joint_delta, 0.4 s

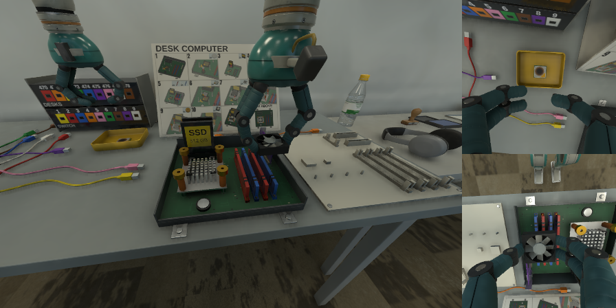R joints 83 51 -65 111 83 -93 -13, 421 -113 112, 0 -1 -100, 1 100 -1, 43, tips 0 -30 145, 12 31 146, -12 31 146. L joints 91 46 -70 52 -94 84 -62, 647 263 125, 9 1 -100, 6 -100 -1, 33, tips 0 26 130, 12 -24 131, -12 -25 131. Torso joints 467. Base. Head -8 33. Camera 196 -13 235, 83 -12 -54, -14 -99 0

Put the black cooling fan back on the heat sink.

R551330477354473493527485t500535484i500470490m500470490 L500500500500500500500499t500500500i500500500m500500500 B500500500
